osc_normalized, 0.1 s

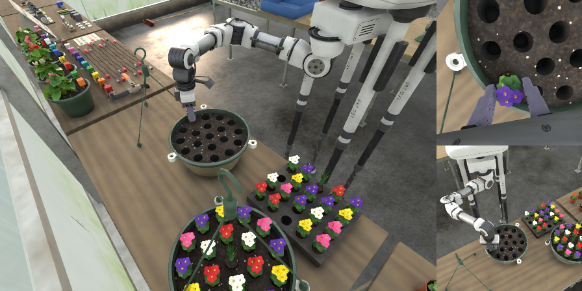R 761 -53 1001, -1 1 -100, 25 97 0, 39. Base. Camera 910 635 1557, -23 -64 -73, -92 39 -5

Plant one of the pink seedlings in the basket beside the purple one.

[0.000, 0.000, 0.037, 0.000, 0.000, 0.000, 0.13, 0.000, 0.000, 0.000]
